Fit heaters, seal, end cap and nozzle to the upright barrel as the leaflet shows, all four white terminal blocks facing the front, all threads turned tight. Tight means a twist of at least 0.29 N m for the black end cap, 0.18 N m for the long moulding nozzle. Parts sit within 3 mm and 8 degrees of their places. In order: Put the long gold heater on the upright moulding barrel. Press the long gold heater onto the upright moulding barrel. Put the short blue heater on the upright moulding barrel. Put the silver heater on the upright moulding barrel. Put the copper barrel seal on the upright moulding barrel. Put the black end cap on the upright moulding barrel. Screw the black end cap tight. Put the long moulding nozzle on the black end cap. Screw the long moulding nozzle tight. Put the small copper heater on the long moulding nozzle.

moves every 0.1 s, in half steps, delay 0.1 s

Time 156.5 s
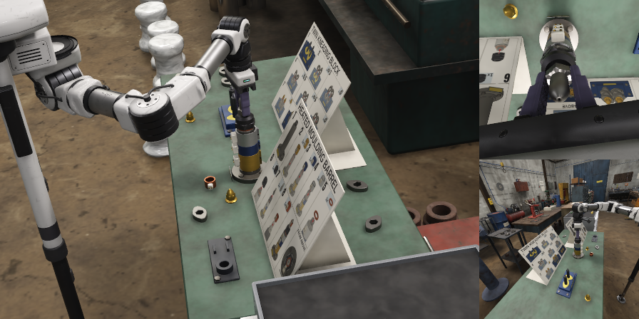C533 R480749682501600500465500594029e435703604

R501500498500546500500
R500500500500586500500
R500500500500606500500e500496500
R500500500500610500500
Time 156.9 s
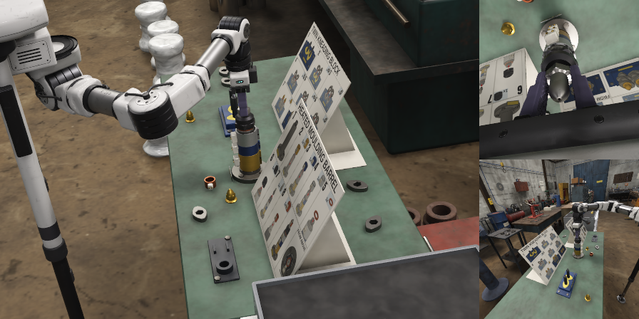C533 R480749682501600499516500599029e435702604

R501500498502610501500
R501500498502612501500
R501500498502612501500
R500500500502612501500
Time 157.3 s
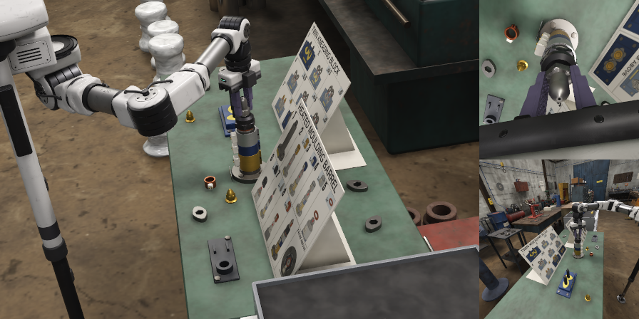C533 R480749682501600499576500565029e435700604

R500500500502610501500
R500500500502610501500
R500500500502612501500
R500500500500612500500e496490498
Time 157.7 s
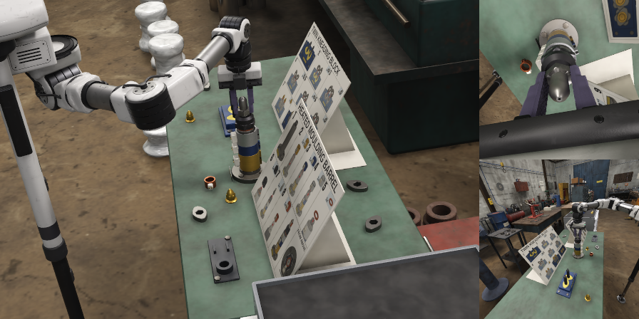C533 R480749682501600499600499491029e434696604

R500500500500610500500
R500500500501610498500
R500500500501612498500
R500500500501612498500
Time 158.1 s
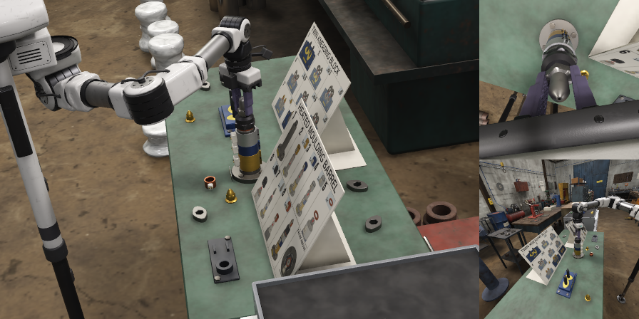C533 R480749682501600499562499422029e433693604

R500500500501610498500
R500500500503610499500
R500500500503612499500e496486500
R500500500500612500500
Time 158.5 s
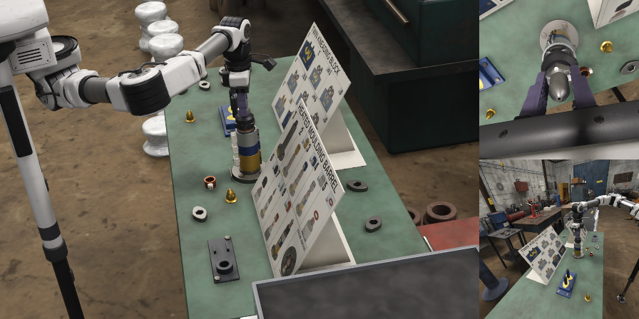C533 R480749682501600499486499401029e432688604

R499500502500610500500
R499500502501610498500
R499500502501610498500
R499500502503612499500
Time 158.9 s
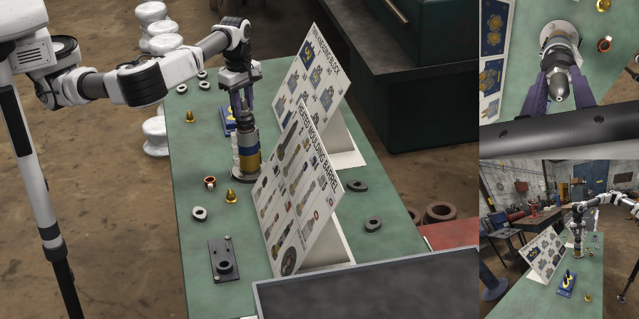C533 R480750682501600499419500441029e432684605

R499500502503612499500e495478506
R499500502501604498500
R501500503500566500500
hold
